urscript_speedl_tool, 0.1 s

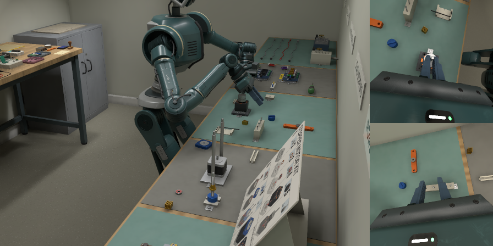R 309 569 1549, 64 75 -16, -25 0 -97, 31. L 270 597 1785, -18 79 -59, -96 0 29, 7. Base. Camera 714, 0 40 92, 100 0 0

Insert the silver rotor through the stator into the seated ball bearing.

speedl(in_tool([0.000, 0.000, 0.000, 0.00, 0.00, 0.00]), a=5) # right
rq_move(184) # right
speedl(in_tool([-0.025, 0.002, 0.037, 0.00, 0.00, 0.00]), a=5) # left
rq_move(255) # left
set_base([0.000, 0.000, 0.00])
